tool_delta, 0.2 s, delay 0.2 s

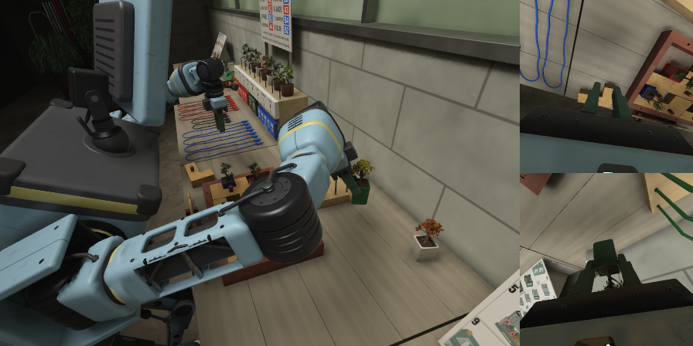R 209 429 555, 52 85 -7, 14 -1 99, 42. L -180 410 930, 1 100 -2, 42 -2 -91, 23. Base. Camera 601, -4 56 83, 100 8 0

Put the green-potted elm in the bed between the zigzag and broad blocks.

R522493407517500525490 L500500500 B500500500
